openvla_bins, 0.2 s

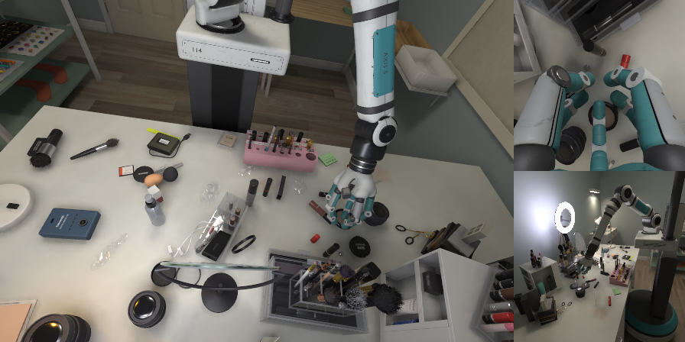R 233 131 644, -16 90 40, -2 -41 91, 30, tips 0 -23 146, 22 -7 147, 14 19 147, -14 19 146, -22 -7 147. Base. Camera 661, 14 -59 -80

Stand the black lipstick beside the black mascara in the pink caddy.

125 140 121 128 128 128 48 128 128 128 128 128 128 128 128 128 128 128 128 128 128 128 128 128 128
